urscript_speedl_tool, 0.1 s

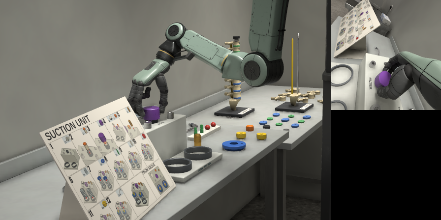R -64 386 1754, 1 100 0, -90 1 -43, 53, tips 20 20 149, 31 92 150, 8 92 150, -13 48 80. Base. Camera 568, -1 22 98, 100 4 0

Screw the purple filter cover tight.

speedl(in_tool([0.000, 0.000, 0.000, 0.04, -0.01, -1.58]), a=5)
rq_move(139)
set_thumb([-0.010, 0.008, 0.000])
set_index([0.000, 0.000, 0.000])
set_middle([0.000, 0.000, 0.000])
set_ring([0.000, 0.000, 0.000])
set_base([0.000, 0.000, 0.00])
